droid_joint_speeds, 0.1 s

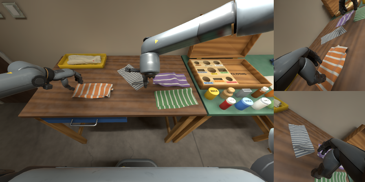R joints 117 47 -117 105 -107 58 -77, 543 -57 976, 1 -1 -100, 97 -24 1, 61, tips 16 8 124, 27 86 125, 6 86 125, -16 86 121. L joints 9 103 -25 122 94 -26 -1, 522 350 962, 8 -5 -100, -86 51 -9, 37, tips 17 -20 123, 26 -74 125, 6 -74 125, -15 -74 121. Torso joints 667. Base. Head 0 52. Camera 125 0 1414, 62 0 -79, 0 -100 0

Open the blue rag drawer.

[-0.04, 0.04, -0.03, -0.13, 0.08, 0.17, 0.22, 0.36, 0.000, 0.000, 0.000, 0.000, 0.000, 0.000, 0.000, 0.000, 0.000, 0.000, 0.000, 0.000, -0.34, 0.92, -0.26, 0.27, 0.44, 1.11, 0.02, 0.61, 0.000, 0.000, 0.000, 0.000, 0.000, 0.000, 0.000, 0.000, 0.000, 0.000, 0.000, 0.000, -0.001, 0.000, 0.000, 0.00, 0.00, 0.00]
